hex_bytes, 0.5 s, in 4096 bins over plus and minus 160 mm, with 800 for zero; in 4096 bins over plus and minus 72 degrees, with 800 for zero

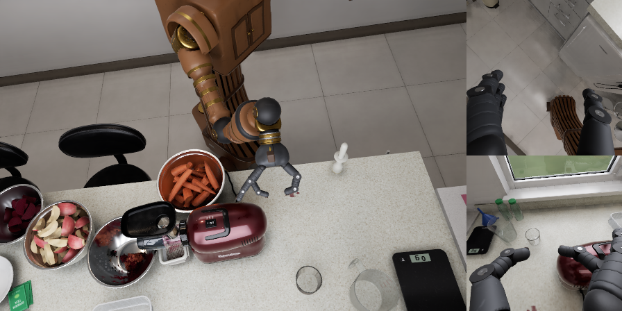R 12 873 350, 6 53 -84, -100 0 -7, 41, tips 0 -31 129, 23 102 129, 0 28 131, -23 102 129. L 392 876 1196, 28 90 -33, -69 -5 -72, 126, tips 0 76 145, 23 -74 147, 0 -74 147, -23 -74 147. Camera 1200, -11 87 48, 99 12 0

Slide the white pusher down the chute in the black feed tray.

44741760A9A9816702AB4800800800800800800800800800800800800800800800800800800000800800800800800800800800800800800800
